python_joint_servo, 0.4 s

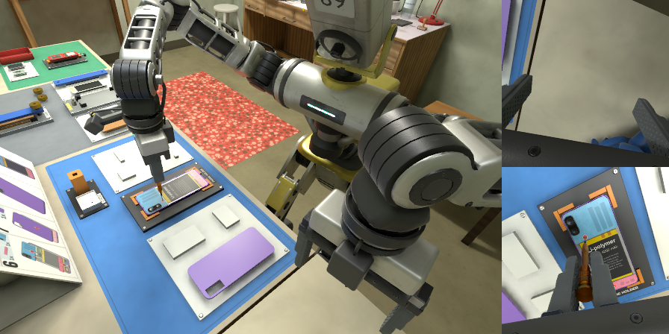R joints 132 32 -126 94 -55 79 66, 455 -165 97, 0 0 -100, -32 -95 0, 13. L joints 133 44 -114 88 -60 99 -141, 450 250 177, 0 0 -100, 0 100 0, 110. Torso joints 232. Base. Camera 661 275 523, -56 -49 -66, -68 73 4
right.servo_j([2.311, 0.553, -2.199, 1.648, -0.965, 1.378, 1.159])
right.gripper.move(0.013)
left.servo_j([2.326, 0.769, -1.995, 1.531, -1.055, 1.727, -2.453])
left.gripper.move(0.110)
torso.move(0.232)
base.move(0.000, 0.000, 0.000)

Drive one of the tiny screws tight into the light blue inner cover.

right.servo_j([2.298, 0.557, -2.177, 1.643, -0.976, 1.394, 1.747])
right.gripper.move(0.000)
left.servo_j([2.327, 0.769, -1.995, 1.530, -1.054, 1.728, -2.453])
